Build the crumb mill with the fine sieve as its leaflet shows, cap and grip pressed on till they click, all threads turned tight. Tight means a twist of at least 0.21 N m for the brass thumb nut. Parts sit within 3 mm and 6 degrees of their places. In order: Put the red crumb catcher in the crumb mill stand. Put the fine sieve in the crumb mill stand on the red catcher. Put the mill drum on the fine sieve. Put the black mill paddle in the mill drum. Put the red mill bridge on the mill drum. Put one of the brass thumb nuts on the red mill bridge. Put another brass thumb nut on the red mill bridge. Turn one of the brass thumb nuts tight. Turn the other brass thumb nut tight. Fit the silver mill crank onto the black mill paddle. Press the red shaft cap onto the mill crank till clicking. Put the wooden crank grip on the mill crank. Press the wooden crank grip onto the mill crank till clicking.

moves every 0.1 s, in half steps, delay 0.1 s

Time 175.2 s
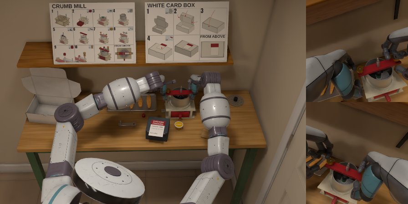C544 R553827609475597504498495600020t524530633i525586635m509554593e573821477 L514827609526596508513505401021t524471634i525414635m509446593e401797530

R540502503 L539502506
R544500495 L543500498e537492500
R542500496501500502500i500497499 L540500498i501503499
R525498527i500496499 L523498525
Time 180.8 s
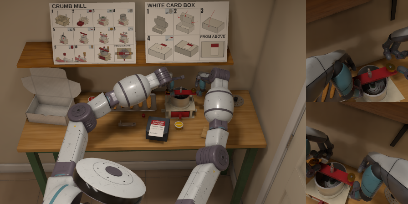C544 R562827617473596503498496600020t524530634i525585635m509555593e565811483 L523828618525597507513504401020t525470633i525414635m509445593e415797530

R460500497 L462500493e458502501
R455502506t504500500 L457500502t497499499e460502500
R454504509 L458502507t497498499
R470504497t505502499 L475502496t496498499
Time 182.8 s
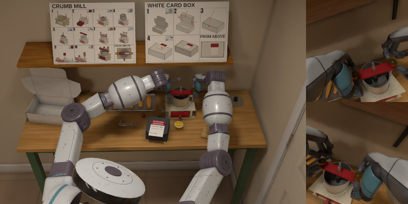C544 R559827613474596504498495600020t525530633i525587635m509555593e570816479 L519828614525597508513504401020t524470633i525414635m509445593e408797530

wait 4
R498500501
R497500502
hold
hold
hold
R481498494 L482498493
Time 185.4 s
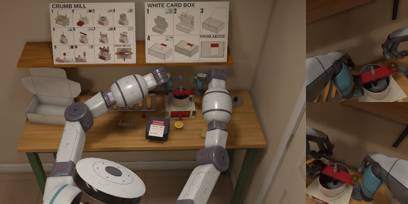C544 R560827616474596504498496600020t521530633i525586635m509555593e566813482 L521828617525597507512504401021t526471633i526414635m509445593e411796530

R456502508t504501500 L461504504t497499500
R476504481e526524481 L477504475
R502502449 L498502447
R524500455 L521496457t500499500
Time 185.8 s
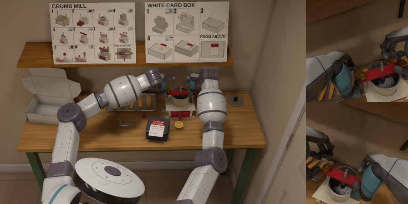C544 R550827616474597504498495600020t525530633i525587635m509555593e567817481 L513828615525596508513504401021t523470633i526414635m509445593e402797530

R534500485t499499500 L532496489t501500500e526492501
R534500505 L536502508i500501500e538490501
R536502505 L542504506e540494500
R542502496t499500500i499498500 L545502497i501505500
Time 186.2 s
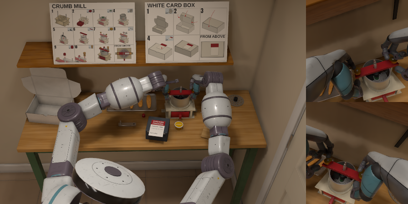C544 R556827610474597504498495600021t525530633i525588635m509555593e573819477 L517828611525596508513504401022t524470633i525410635m509445593e405796530

R541498492 L540498498
R524500505i500496499 L522498526i501505499
R499498523i500498499 L499500556i500501500
R472500526 L479504543i499499500
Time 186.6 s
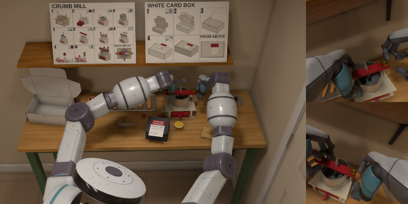C544 R564827610474596504498495600020t524530633i525586635m509555593e573817477 L526827612525597507512504401020t524470633i526415635m509445593e414796530

R461500514i500501500 L468504511
R474500502 L464498492e456498501
L461498491i500499500
L458500501
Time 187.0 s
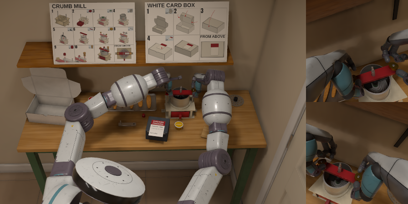C544 R558827614474597504498496600020t524530633i525586635m509555593e569816480 L520828617525597507513504401021t527471634i525414635m509445593e411797530

L462502503t497498499
L477502475t497498498
L498500447
L519498459t500500499e500494500
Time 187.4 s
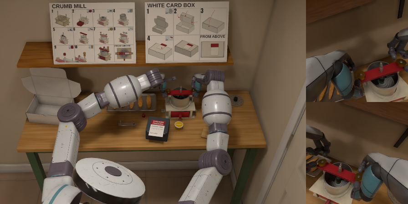C544 R557827614474597504498496600020t524530633i525586635m509555593e569816480 L513828614525596508513505401021t523470633i525413635m509445593e402797530

L530498490t501500501
L535500507
L541500505
L543500498i501504499
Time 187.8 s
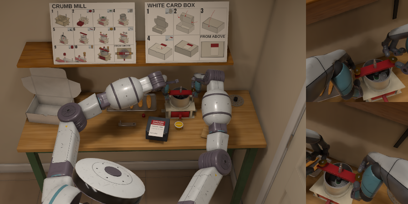C544 R557827614474597504498495600020t524530633i525586635m509555593e569816480 L518828611525596508513504401022t524470633i525410636m509445593e405797530

L539500499i501505499
R500498497 L522500526i501505498
L499502556i500501500e526496498
L479504543
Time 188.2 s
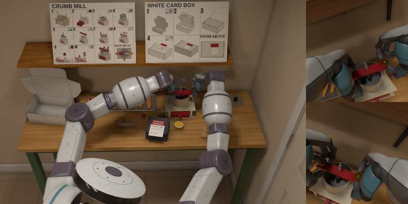C544 R558827613474596504498495600020t524530633i525586635m509555593e570816480 L525828613525597507513504401020t524470634i526414635m509445593e414797530

L468500511
L466500495i500499500
L462500496t498500499
L460500500t497498499
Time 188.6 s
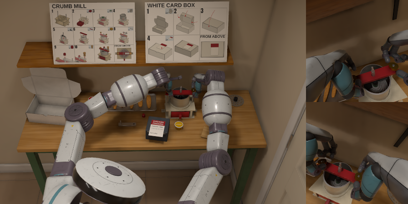C544 R558827614474596504498496600020t524530633i525587635m509555593e569816480 L521828617525597507513504401022t527472634i525414635m509445593e411797530

L458502501t496498498
L474502475e462496499
L497500445t498498498
L521498457t501499500
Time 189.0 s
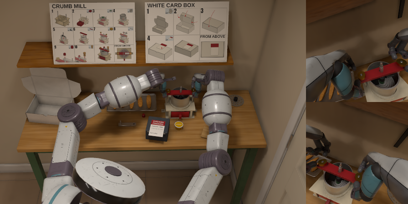C544 R557827614474597504498496600020t524530633i525587635m509555593e569816480 L513828615525596508513505401021t523470633i525413635m509445593e402797530

L532498489t501500500
L535500504
L541502502
L543502498i501505499
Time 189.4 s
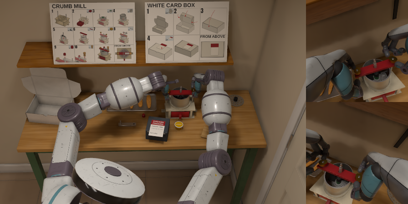C544 R557827614474597504498495600020t524530633i525587635m509555593e569816480 L517828610525596508514504401022t524470633i524409636m509445593e405797530

L540500500i501507499
L521500529i501507499e534494499
L499500556i500502500e530494500
L479502543i499499500e500498500
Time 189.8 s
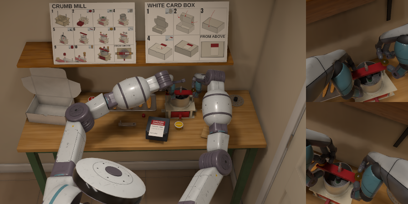C544 R558827613474596504498495600020t524530633i525587635m509555593e570816480 L525828613525597507513504401020t524470633i526415635m509445593e414796530

L470502513
L465498496i500498500
L462498496t498500500
L460500503
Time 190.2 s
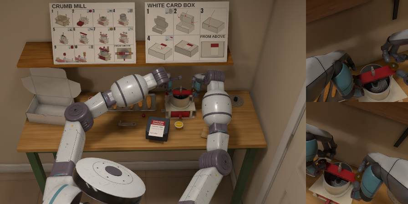C544 R558827614474596504498496600020t524530633i525587635m509555593e569816480 L521828617525597507512504401022t527472634i525414635m509445593e411796530

L461502504t496498499
L475502493t496497499
L494500482t497496498
L521498482t500498499
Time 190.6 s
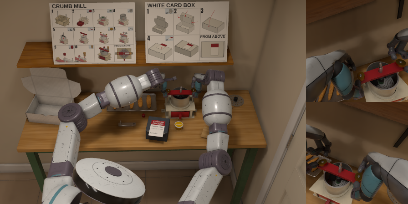C544 R558827614474596504498495600020t524530633i525587635m509555593e569816480 L514828616525596508513505401021t524471634i525413635m509445593e404797530

L538498491t501500500e533492501
L529500499
L510500500
L498502501
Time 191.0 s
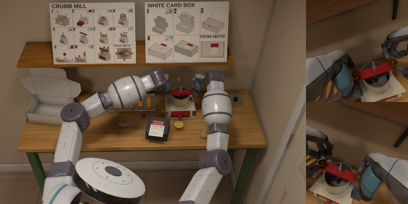C544 R558827614474596504498495600020t524530633i525587635m509555593e569816480 L519828613525597507513504401020t524470633i525413635m509445593e408797530

hold
hold
hold
L500500500
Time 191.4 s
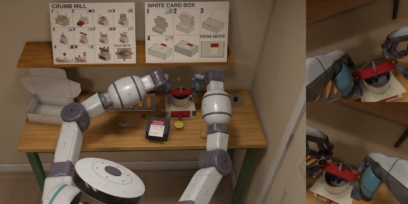C544 R557827614474597504498496600020t524530633i525587635m509555593e569816480 L519828614525596507513504401020t524470633i525413635m509445593e408797530

R503500500 L498500501
hold
L498500501
hold
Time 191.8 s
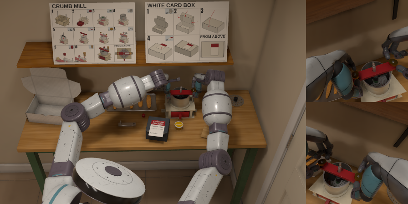C544 R558827614474596504498496600020t524530633i525587635m509555593e569816480 L519828614525597508513504401020t524470633i525413635m509445593e408797530

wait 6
R497500500
hold
hold
hold
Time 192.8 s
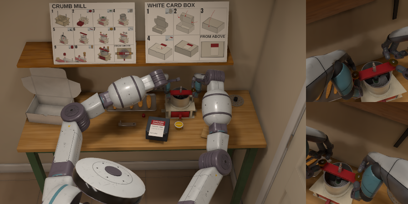C544 R558827614474597504498495600020t524530633i525587635m509555593e569816480 L519828614525597507513504401020t524470633i525413635m509445593e408797530

R482500496 L482500493
R466500488 L469500485
R467500479 L472498479
R484500475 L488498474
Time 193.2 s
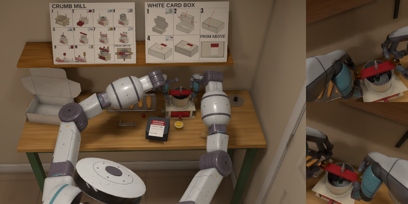C544 R554827613474596504498495600020t524530633i525587635m509555593e570818479 L516828612525597508513505401020t524470633i525413635m509445593e404797530

R512502486 L511500484
R530502500 L530502500e526492501
R535502507 L538502507
R540502503 L540502503
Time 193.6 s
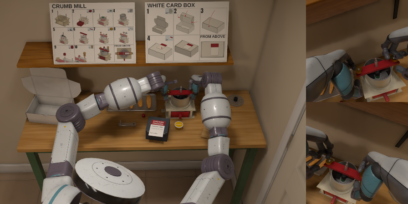C544 R554827610474597504498495600020t524530633i526587635m509555593e572821477 L516828610525596508513505401022t524470633i525411636m509445593e403797530

R542500496 L543500498i501504499
R540500498 L544500500i501506499
R526500525i500495499 L526498528i501506499
R503498555 L500498557
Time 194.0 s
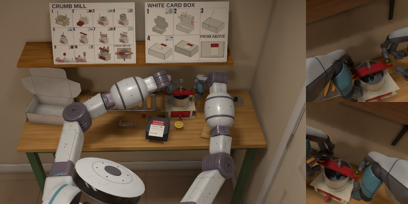C544 R562827610474597504498496600021t524530633i525589635m509555593e573818477 L524828611525597507513504401021t524470633i525413635m509445593e411797530

R476500545i500499500 L479500546i500499500
R465502516i500501500 L466502515e473496500
R467502499 L466498495
R463502500t504501500e500514497 L464498495
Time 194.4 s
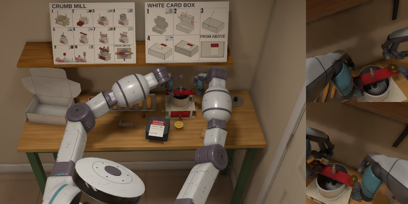C544 R561827617474596503498496600021t521529633i525586635m509555593e565811482 L522828618525597507512504401021t527471634i526414635m509445593e413796530

R454502505t505501500e500508500 L458500501
R449502505t507501500 L456502505
R464504479 L469504495t496497498
R490504450 L493504483
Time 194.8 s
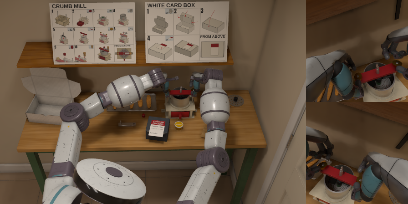C544 R553827616474596504498495600022t524529634i525587635m509555593e566814482 L515827616525597508513505401022t525472634i526414635m509445593e405797530

R521504455t499500500 L527500480t500499499
R539498482 L543496488t501500500
R537500500t498500500 L529500499t501501501
R532504503
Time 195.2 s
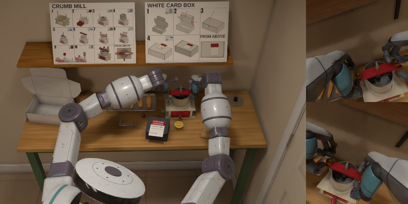C544 R555827609474597505498495600021t525530633i525589636m509555593e573821477 L518827613525596508513505401020t523469632i526414635m509445593e406797530

R539502499i499496499
R544500500i499495499
R533500528i500493499
R508500554
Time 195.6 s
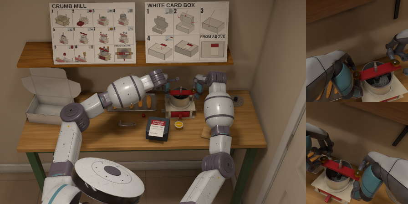C544 R561827610474597503497496600022t524530633i524590636m509555593e573818477 L518828614525596507513504401020t524470633i526414635m509445593e407797530

R478500544i500499500
R465500516i500502500
R467500499
R462502499
